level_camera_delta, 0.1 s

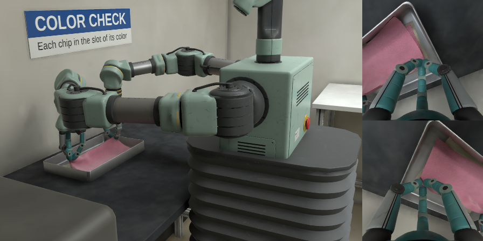R -260 458 1377, -5 100 7, -47 4 -88, 4, tips 0 -9 147, 8 5 148, -9 6 148. L -368 458 1170, -9 100 0, -47 -4 -88, 0, tips 0 6 148, 6 -3 148, -8 -7 148. Base. Camera 522, -1 28 96, 100 2 0

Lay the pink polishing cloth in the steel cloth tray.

R481516510500500501496t500511494i485491491m515491491 L481516510501500501500t500488494i485508491m514510492 B500500500
